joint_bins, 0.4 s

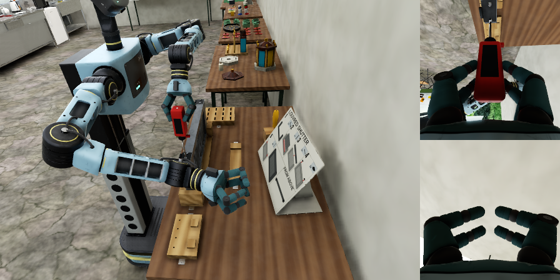R joints -1 89 -27 104 -41 -44 41, 572 -538 388, 94 -34 0, 34 94 0, 13, tips 19 -15 109, 19 15 109, -19 15 109, -19 -15 109. L joints 105 -2 -90 93 104 -57 -88, 328 -228 433, -4 -53 -85, 100 -7 0, 35, tips 18 25 130, 19 -26 131, -19 -26 130, -19 26 130. Torso joints 801. Base. Camera 548 -986 892, -12 80 -59, 99 10 -8

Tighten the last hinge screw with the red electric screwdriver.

128 127 128 127 128 129 128 29 128 128 128 128 128 128 128 128 128 128 128 128 126 128 127 128 126 129 128 47 128 128 128 128 128 128 128 128 128 128 128 128 128 128 128 128
